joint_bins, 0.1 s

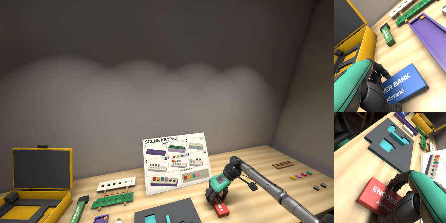R joints 35 49 -28 60 91 -86 -98, 462 -387 826, 0 -1 -100, 4 100 -1, 54, tips 15 13 124, 23 81 126, 6 81 126, -10 40 63, -21 40 57. L joints 83 84 -125 127 9 -46 90, 359 312 824, 2 2 -100, -99 -10 -2, 34, tips 15 -13 124, 15 -81 125, 6 -43 71, -10 -40 63, -21 -39 57. Torso joints 319. Base. Camera 117 -24 1423, 93 -25 -28, -25 -97 1

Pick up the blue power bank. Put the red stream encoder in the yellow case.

127 130 130 133 129 128 132 103 128 128 128 128 128 128 128 128 128 128 128 128 128 128 128 129 131 129 131 131 127 124 52 128 128 128 128 128 128 128 128 128 128 128 128 128 129 128 128 128 128 128
